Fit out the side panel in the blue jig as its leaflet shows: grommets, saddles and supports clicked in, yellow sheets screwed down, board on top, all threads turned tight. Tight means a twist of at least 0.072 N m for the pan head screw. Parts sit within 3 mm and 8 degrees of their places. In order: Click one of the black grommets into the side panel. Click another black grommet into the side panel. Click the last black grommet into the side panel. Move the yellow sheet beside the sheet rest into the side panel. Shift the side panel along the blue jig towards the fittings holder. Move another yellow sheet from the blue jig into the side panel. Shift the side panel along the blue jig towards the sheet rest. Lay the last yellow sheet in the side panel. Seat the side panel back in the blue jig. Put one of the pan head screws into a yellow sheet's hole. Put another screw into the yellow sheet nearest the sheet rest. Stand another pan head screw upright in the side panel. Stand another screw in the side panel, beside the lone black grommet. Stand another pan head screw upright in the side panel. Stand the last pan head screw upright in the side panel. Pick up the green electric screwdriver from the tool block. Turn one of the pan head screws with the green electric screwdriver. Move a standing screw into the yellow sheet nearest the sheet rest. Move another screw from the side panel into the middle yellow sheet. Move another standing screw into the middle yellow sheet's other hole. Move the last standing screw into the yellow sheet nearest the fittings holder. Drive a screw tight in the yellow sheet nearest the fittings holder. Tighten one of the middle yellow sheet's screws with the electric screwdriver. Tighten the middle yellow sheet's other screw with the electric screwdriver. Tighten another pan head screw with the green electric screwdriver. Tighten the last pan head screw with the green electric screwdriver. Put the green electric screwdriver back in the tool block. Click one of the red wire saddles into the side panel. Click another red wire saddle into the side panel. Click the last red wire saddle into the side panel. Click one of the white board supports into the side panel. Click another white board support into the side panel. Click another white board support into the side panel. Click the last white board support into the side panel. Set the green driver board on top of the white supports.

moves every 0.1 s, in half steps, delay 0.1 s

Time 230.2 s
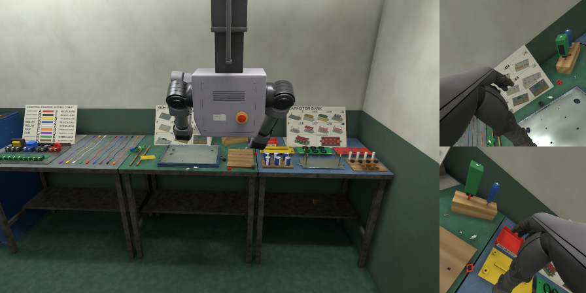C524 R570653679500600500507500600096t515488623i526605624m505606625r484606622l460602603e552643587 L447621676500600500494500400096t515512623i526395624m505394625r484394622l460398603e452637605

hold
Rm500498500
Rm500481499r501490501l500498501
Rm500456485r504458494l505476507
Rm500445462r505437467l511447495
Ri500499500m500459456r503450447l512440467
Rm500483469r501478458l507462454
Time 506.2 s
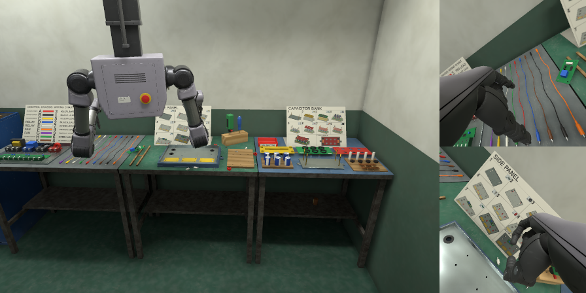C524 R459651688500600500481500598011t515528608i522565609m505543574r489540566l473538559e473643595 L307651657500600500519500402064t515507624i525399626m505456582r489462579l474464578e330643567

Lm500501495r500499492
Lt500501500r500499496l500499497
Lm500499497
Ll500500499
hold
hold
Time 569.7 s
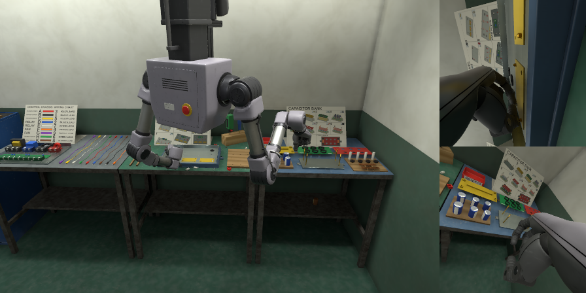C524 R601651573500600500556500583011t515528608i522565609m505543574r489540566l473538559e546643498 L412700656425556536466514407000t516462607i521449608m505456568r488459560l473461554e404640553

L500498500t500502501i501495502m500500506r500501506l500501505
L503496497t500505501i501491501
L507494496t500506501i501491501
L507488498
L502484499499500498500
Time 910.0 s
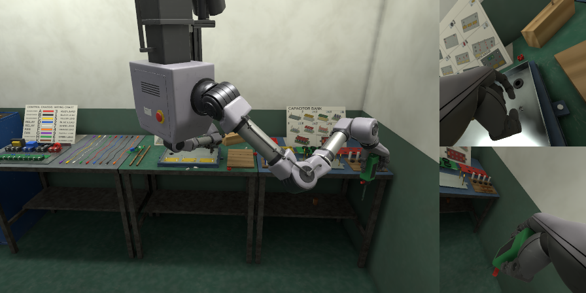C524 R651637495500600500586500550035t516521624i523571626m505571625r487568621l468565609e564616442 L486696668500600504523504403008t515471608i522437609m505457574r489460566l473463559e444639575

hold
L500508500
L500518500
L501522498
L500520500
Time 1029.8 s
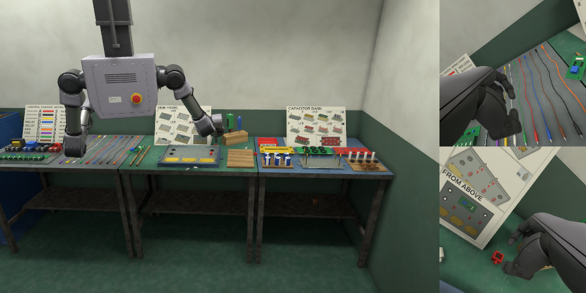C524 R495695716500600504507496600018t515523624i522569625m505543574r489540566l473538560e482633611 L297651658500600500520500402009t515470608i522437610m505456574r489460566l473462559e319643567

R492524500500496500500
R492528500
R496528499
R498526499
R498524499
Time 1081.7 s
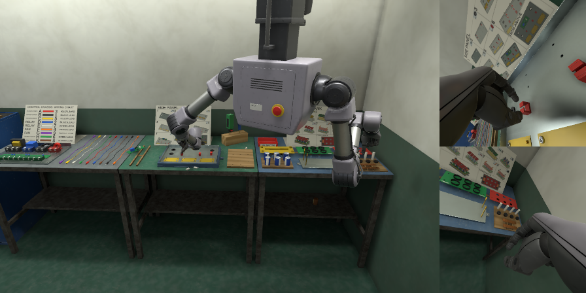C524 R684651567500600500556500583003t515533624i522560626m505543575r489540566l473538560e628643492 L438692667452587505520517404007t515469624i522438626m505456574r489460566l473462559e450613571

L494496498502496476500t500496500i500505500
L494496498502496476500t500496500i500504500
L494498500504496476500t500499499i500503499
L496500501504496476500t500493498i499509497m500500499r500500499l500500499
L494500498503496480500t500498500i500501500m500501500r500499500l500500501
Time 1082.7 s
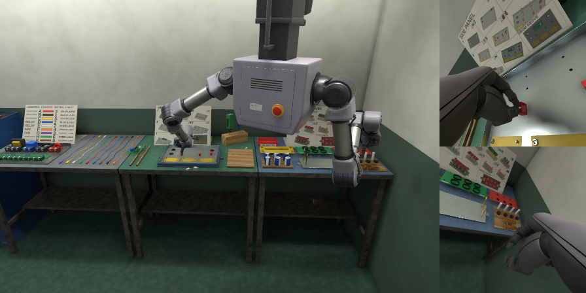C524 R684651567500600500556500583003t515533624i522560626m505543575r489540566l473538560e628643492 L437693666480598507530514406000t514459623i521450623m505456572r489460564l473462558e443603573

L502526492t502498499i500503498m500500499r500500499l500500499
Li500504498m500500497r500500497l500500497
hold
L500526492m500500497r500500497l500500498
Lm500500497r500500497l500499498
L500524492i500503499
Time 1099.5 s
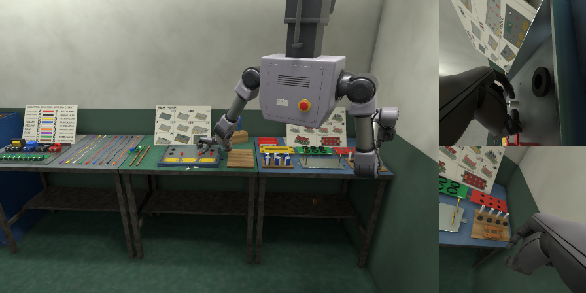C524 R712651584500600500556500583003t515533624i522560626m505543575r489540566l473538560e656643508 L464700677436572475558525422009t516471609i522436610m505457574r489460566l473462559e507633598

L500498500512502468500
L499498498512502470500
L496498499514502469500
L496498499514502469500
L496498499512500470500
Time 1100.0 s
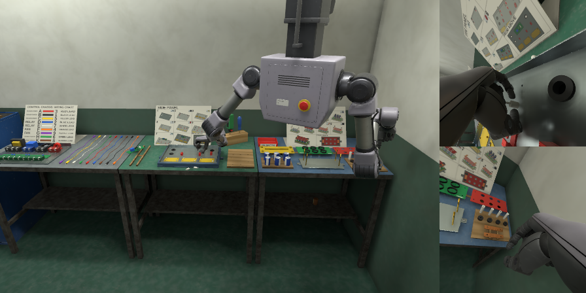C524 R712651584500600500556500583003t515533624i522560626m505543575r489540566l473538560e656643508 L464700677459590487563517424009t516471609i522436610m505457574r489460566l473462559e492625591

L498500499512500468500
L498500499512502468500
L497500497512502470500
L497500497514502471500
L496502499514500471500
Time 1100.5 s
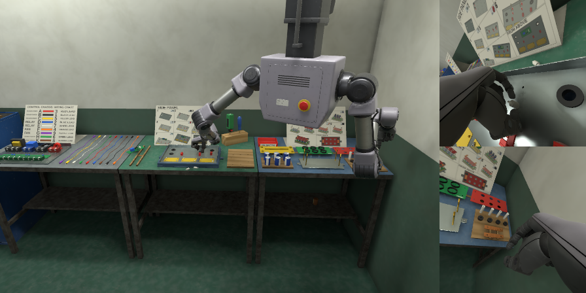C524 R712651584500600500556500583003t515533624i522560626m505543575r489540566l473538560e656643508 L465700677487599498566507425009t516471609i522436610m505457574r489460566l473462559e479614588

L496500499507500481500
hold
L502500501
Lt500499500i500502500
Lt500495500i500506500
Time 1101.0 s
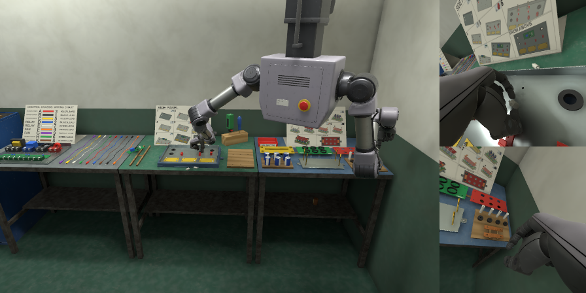C524 R712651584500600500556500583003t515533624i522560626m505543575r489540566l473538560e656643508 L465700677498600503566503425009t516471609i522436610m505457574r489460566l473462559e475609588

hold
Li500506499
Lt500498499i500506499
Lt500498500i500501500
Lt500499498i500503498r500500499
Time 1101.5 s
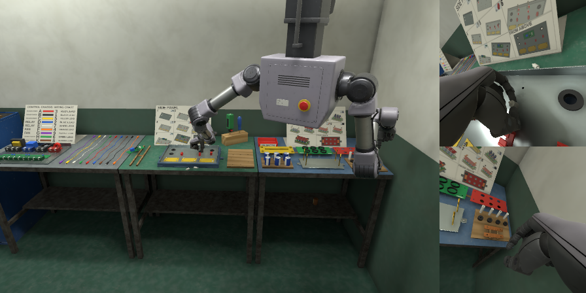C524 R712651584500600500556500583003t515533624i522560626m505543575r489540566l473538560e656643508 L465700677498600503566504425001t516467609i522443610m505457574r489460566l473462559e475609588

Lt501492495i499509494m500500497r500500497l500500498
Lt502486492i499515490
Lt502486492i499515490m500500497r500500497l500500497
Lt503484493i499516490m500500497r500500497
Lm500500497l500500498
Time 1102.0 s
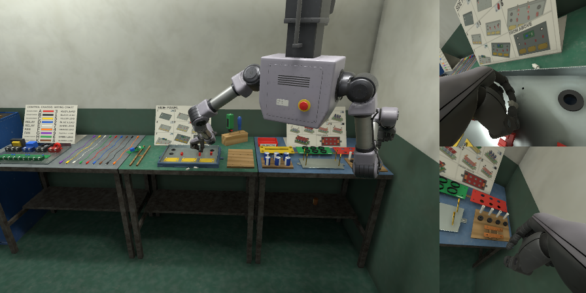C524 R712651584500600500556500583003t515533624i522560626m505543575r489540566l473538560e656643508 L465700677498600503566504425000t514465607i522444609m505457571r489460563l473462557e475609588

Lt503489496i499513493m500500497r500500497l500500498
Lt502494498i499508496m500500497l500500498
Lm500500497r500499497l500499498
Li499508495m500500497r500499497l500499498
Lt502494497m500500497l500499498
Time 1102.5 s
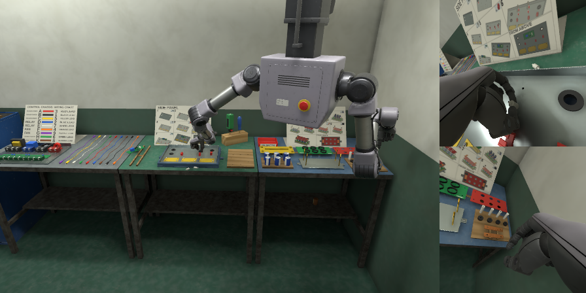C524 R712651584500600500556500583003t515533624i522560626m505543575r489540566l473538560e656643508 L465700677498600503566504425000t514465608i522444610m505457566r488459558l473462554e475609588

Lt502493497i499509495m500499498r500499498l500499498
L501506498t503492496i499510494
L501510496t503490496i499512493m500499499r500498499l500499499
L503512495t503489495i499513492
L504516493t503487494i499514491
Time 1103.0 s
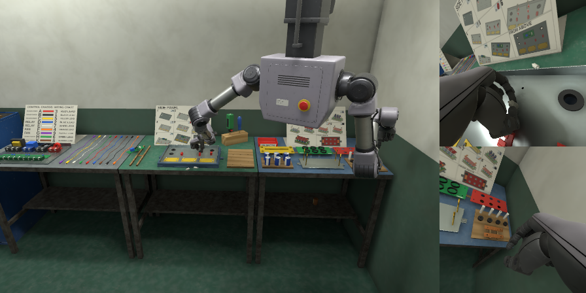C524 R712651584500600500556500583003t515533624i522560626m505543575r489540566l473538560e656643508 L465701677498600503566504425000t515465608i522444609m505456563r488458556l472460551e475610588

L504520493t504485493i499515490
L504522491t504484493i499516490
L504518491
Lt504486494
hold
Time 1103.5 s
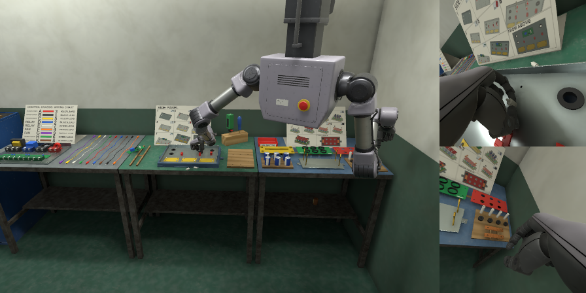C524 R711651584500600500556500583003t515533624i522560626m505543575r489540566l473538560e656643508 L465703677498600504566504425000t514464606i522444608m505455563r488457555l472460551e477612587

hold
L504510491t502493498i499509496
L504506493t500500501i500501500
L503504495t500501500i500499500
L501500496
L501496498t500501500
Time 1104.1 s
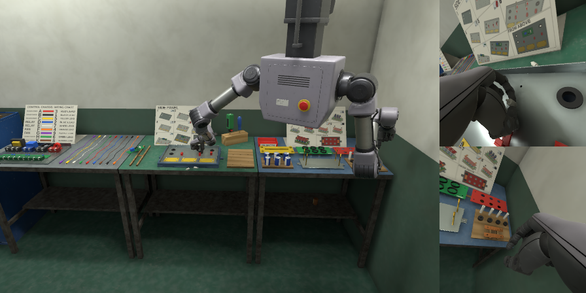C524 R712651584500600500556500583003t515533624i522560626m505543575r489540566l473538560e656643508 L465702677498600503566504425001t514465607i522443609m505455563r488457555l472460551e476611587

L500492500t500502500i500500499
L500482500t500505500i500497500
L498472499t500505500
L498464501t500504500i500497500m500500501
L499460502t500501501i500497500m500501505r500502504l500501504
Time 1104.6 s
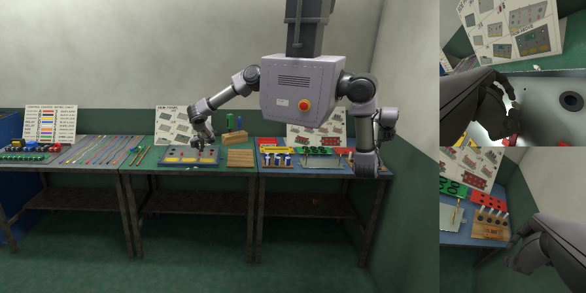C524 R712651584500600500556500583003t515533624i522560626m505543575r489540566l473538560e656643508 L465697677498600503566504425007t514470607i522439609m505455563r488457555l472460551e473606588

L499474502t501500501m500502507r500503506
L500492500m500502507r500502507l500501505
Lm500500506r500501506l500501504
Lm500499504l500501504
L500502500m500499503r500500503
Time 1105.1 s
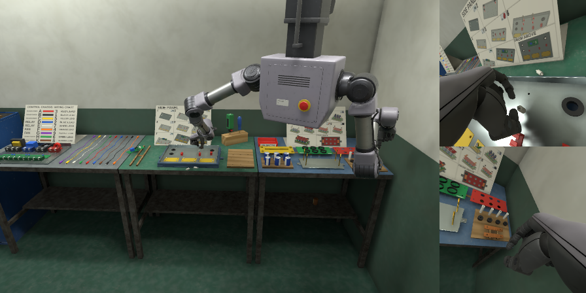C524 R712651584500600500556500583003t515533624i522560626m505543575r489540566l473538560e656643508 L465693677498600503566504425008t515471608i522437609m505457572r489460564l473462557e469598591

L500514500
L500528500r500500501
L502534501
L500532500
L500518500
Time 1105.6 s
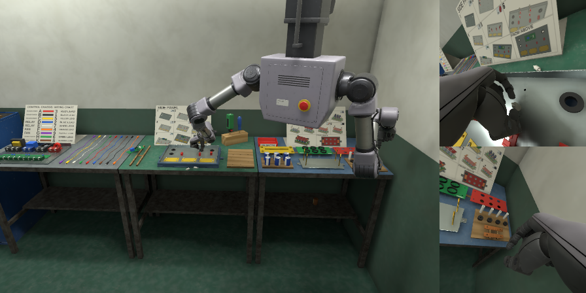C524 R712651584500600500556500583003t515533624i522560626m505543575r489540566l473538560e656643508 L465699677498600503566503425008t515470608i522437609m505456574r489460566l473462559e473606588

hold
hold
Lt500499501i500501501
Lt500495501i499504501
hold
Lt500496500i499505500
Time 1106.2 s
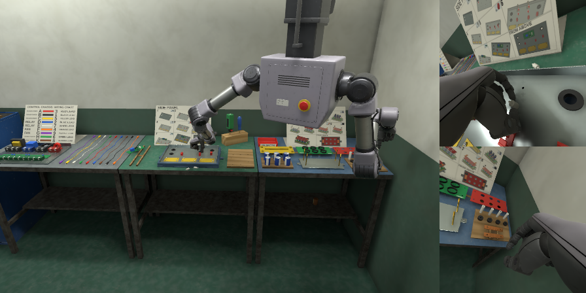C524 R712651584500600500556500583003t515533624i522560626m505543575r489540566l473538560e656643508 L465700677498600503566503425005t515468609i522439610m505456574r489460566l473462559e475609588

Lt500497500i499506500
hold
L500502500t501498498i500504497
L500502500t502490494i499510493m500500497r500500497l500500498
Lt503483489i499515488
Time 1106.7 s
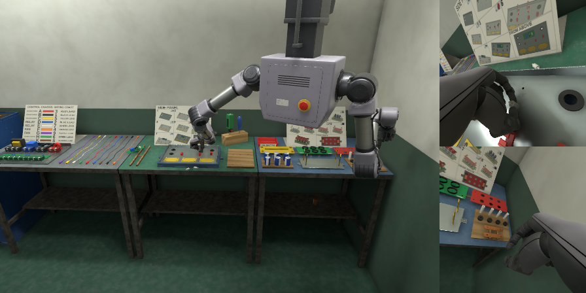C524 R712651584500600500556500583003t515533624i522560626m505543575r489540566l473538560e656643508 L465701677498600503566504425001t515466609i522444610m505456574r489460566l473462559e475609588

Lt503482490i499516488m500500497r500500497l500500497
Lt504481490i499518488m500500497r500500497
Lm500500497l500500498
Lm500500497r500500497l500500498
Lm500500497r500500497l500500498
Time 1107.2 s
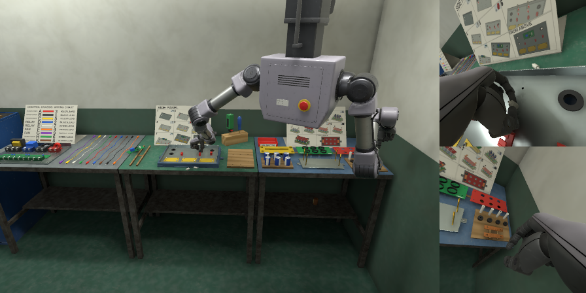C524 R712651584500600500556500583003t515533624i522560626m505543575r489540566l473538560e656643508 L465701677498600503566503425000t514465608i522444610m505456569r489460561l473462555e475609588

hold
Lm500500497r500499497l500499498
hold
hold
L501506498m500499498r500499499l500499498
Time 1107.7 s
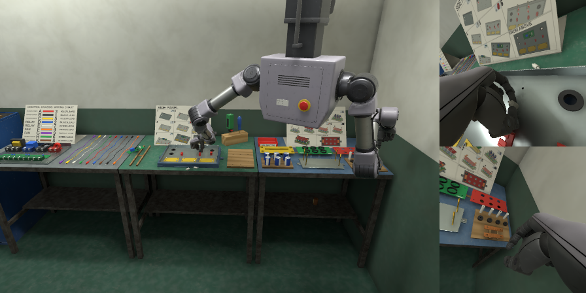C524 R712651584500600500556500583003t515533624i522560626m505543575r489540566l473538560e656643508 L465701677498600503566503425000t514465608i522444610m505456565r488459557l473461553e475609588

L501510496
L502514494
L503518495
L504522493
L504524491
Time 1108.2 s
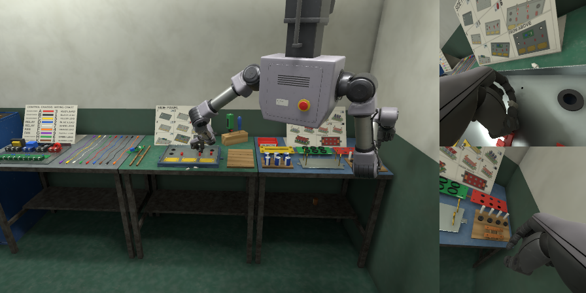C524 R712651584500600500556500583003t515533624i522560626m505543575r489540566l473538560e656643508 L465701678498600503566504425000t514465607i522444609m505455563r488458556l472460551e476610587

hold
hold
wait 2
L504514491t504485494i499514492r500499500
L502510492t501495498i499505498r500499500
L502508494t500501500i500501500r500501500
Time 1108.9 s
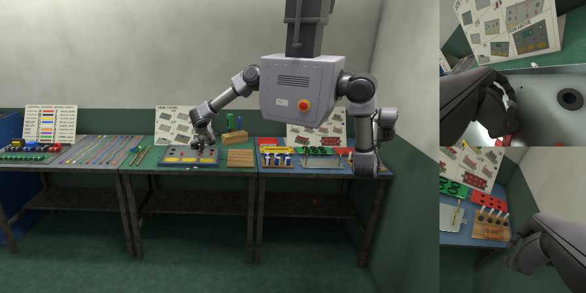C524 R711651584500600500556500583003t515533624i522560626m505543575r489540566l473538560e656643508 L465702678498600503566504425000t513465607i522444609m505455563r488458556l472460551e476611587

L502504494i500499500r500501500
L501500496t500502500
L499494498t500502500i500499500
L498484499t500504500i500498500
L498472499t499505500i500497499
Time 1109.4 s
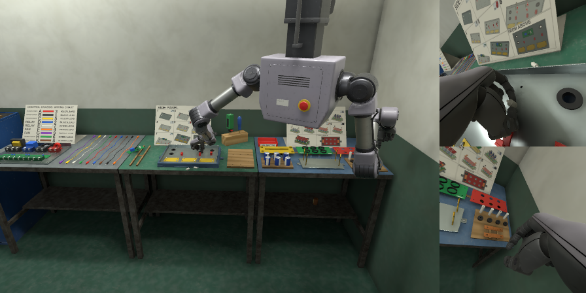C524 R712651584500600500556500583003t515533624i522560626m505543575r489540566l473538560e656643508 L465702677498600503566503425002t513466607i522442609m505455563r488458556l472460551e476610588

L498462499t499505501
L499458502t500502501i500497500m500501503r500501503l500501502
L499476502t502500501i500497501m500501507r500501505l500501504
L502494501m500502507r500501505l500501505
L502500499m500500506r500501506l500501505
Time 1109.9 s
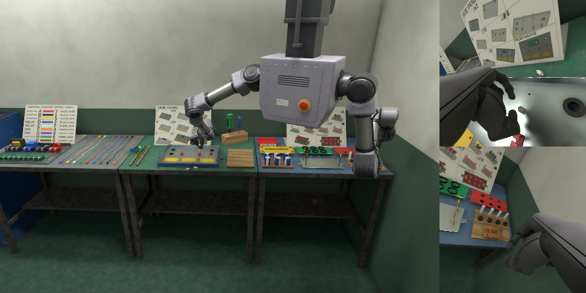C524 R712651584500600500556500583003t515533624i522560626m505543575r489540566l473538560e656643508 L465693677498600503566504425009t513471608i522438609m505456566r488459559l473461553e469599591

Lm500500505r500501505l500501504
L498496499l500501503
L498480499r500500502
L500466500t501500500l500500501
L499476502
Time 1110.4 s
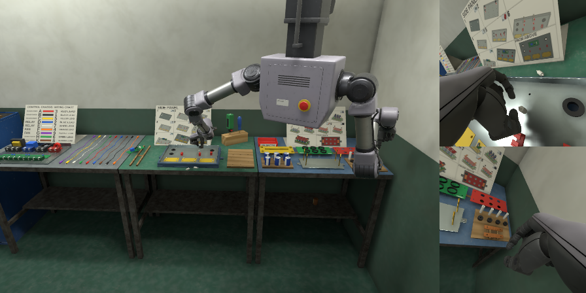C524 R712651583500600500556500583003t515533624i522560626m505543575r489540566l473538560e656643508 L465691677498600503566504425009t515471608i522437609m505457574r489460565l473463559e467595592

L502492501
hold
hold
L498500501 B500501501
B501504508
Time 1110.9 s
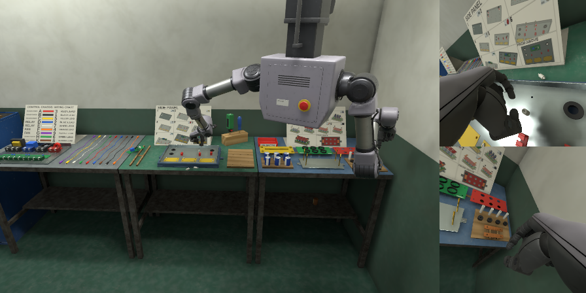C524 R712651584500600500556500583003t515533624i522560626m505543575r489540566l473538560e656643508 L465688677498600503566504425009t516471608i522437609m505457574r489460566l473462559e466588595

B502509520
B504515534
B506522548
B507527558
B507529564
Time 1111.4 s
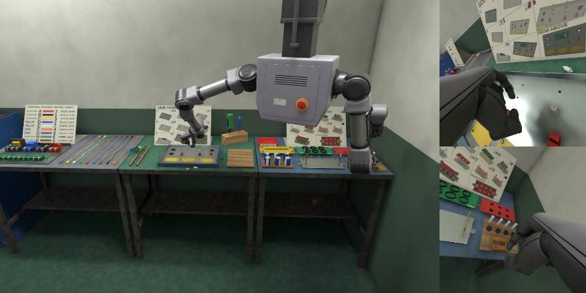C524 R702651601500600500547500588003t515533624i522560626m505543575r489540566l473538560e653643520 L447688669498600503573503432009t516471608i522437609m505457574r489460566l473462559e455588588

B507531569
B507533572
B507533571
B507529564
B506526557
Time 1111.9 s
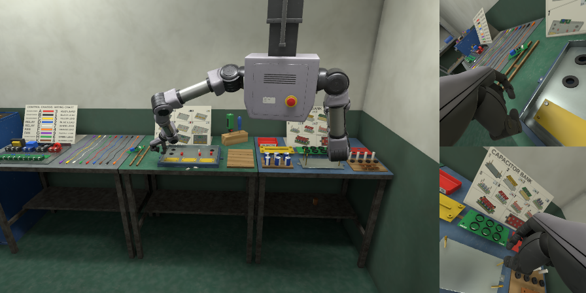C524 R666651641500600499523500597003t515533624i522560626m505543575r489540566l473538560e640643551 L401688641497600502588504453009t516471608i522437609m505457574r489460566l473462559e432588565

B505522549
B504516536
B503510522
B501503507
hold
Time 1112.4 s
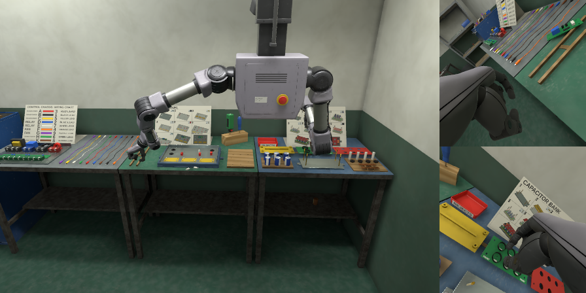C524 R639651661500600499506501600003t515533624i522560626m505543575r489540566l473538560e628643568 L378688618497600502595504468009t516471608i522437609m505457574r489460566l473462559e420588547

hold
hold
hold
hold
L508502500i500499500
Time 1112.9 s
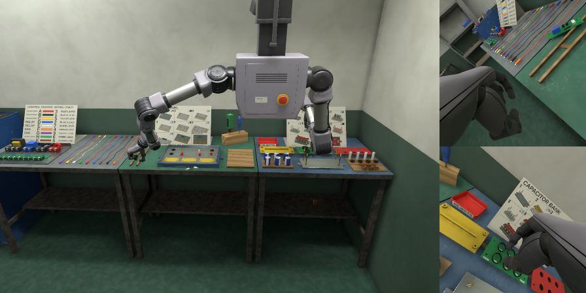C524 R639651661500600500506500600003t515533624i522560626m505543575r489540566l473538560e629643568 L379688618497600502595504468009t516471608i522437609m505457574r489460566l473462559e421589547

L543504501505502495500t500501500i500498500
L582508503511506490500
L598510503513508489500
L600512504515508489500
L600512505516506488500
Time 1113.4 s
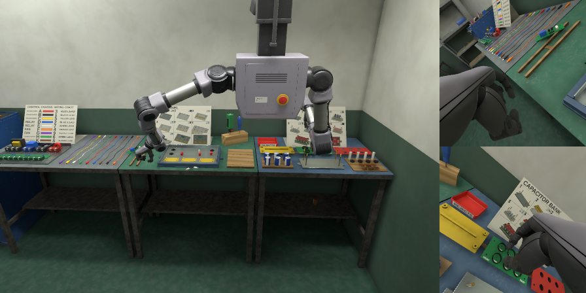C524 R639651661500600500506500600003t515533624i522560626m505543575r489540566l473538560e629643568 L391689618501600507594501466010t516472608i523435609m505457574r489460566l473462559e421588544

L602512506514506487500
L600510505513508489500
L598510505513508489500
L600512504514508487500
L598512503514508487500
